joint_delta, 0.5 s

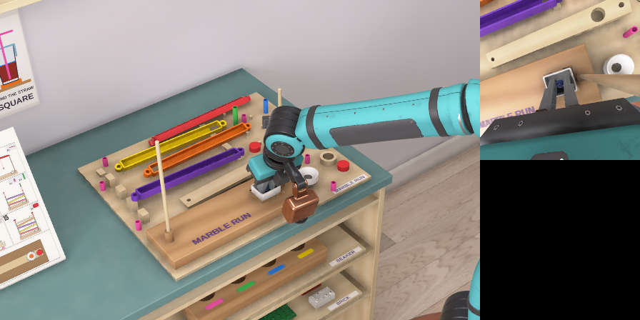R joints -27 -15 127 -19 50 -133, 525 174 59, 40 -7 -91, -18 -98 0, 15. Camera -530 1051 1209, 63 -48 -62, -63 -77 -4

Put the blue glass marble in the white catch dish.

R501500500501500499515
